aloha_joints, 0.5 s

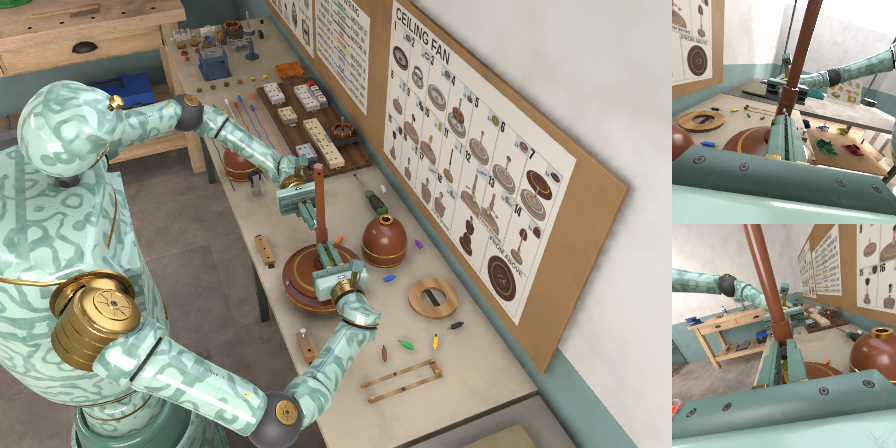R joints 57 34 -68 80 -36 55 -118, 520 -19 165, 4 100 3, 100 -4 -1, 10. L joints 82 38 -109 74 -1 68 -146, 526 74 159, -1 -100 0, -100 1 1, 2. Torso joints 313. Base. Camera 212 -854 1103, 27 67 -70, 93 -38 -1
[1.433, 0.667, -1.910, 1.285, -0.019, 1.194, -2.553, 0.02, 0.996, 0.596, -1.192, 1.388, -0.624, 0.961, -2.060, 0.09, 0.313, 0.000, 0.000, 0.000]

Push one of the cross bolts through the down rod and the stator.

[1.433, 0.667, -1.910, 1.284, -0.020, 1.195, -2.554, 0.00, 1.056, 0.542, -1.232, 1.268, -0.678, 1.129, -2.111, 0.00, 0.313, 0.000, 0.000, 0.000]
